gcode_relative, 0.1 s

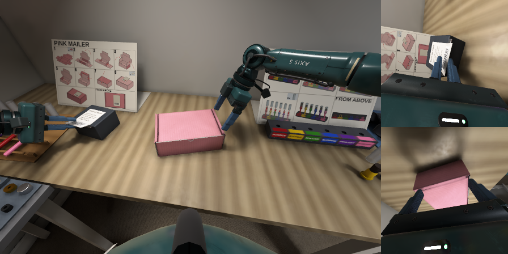R 543 -112 884, -6 37 -93, -100 -9 3, 110. L 520 411 874, 63 -56 -54, -54 19 -82, 13. Base. Head 0 42. Camera 113 0 1219, 74 0 -67, -1 -100 0

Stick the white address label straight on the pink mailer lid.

T2 G91 G1 X0.0 Y0.0 Z0.0 A0.0 B0.0 C0.0 S0.3
